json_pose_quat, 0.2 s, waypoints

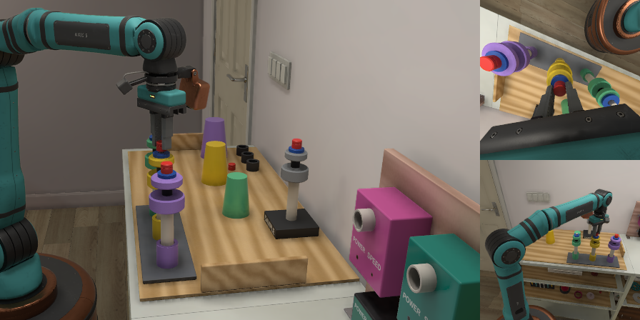R 644 -126 1071, 0 0 -100, -91 40 0, 23. Base. Camera 1163 -1150 1436, -29 90 -33, 95 32 4
{"arm": {"position": [0.644, -0.126, 1.071], "rotation": [0.001, -0.546, 0.838, 0.000], "gripper": 0.023}, "base": [0.000, 0.000, 0.000]}

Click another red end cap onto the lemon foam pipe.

{"arm": {"position": [0.644, -0.127, 1.063], "gripper": 0.014}}
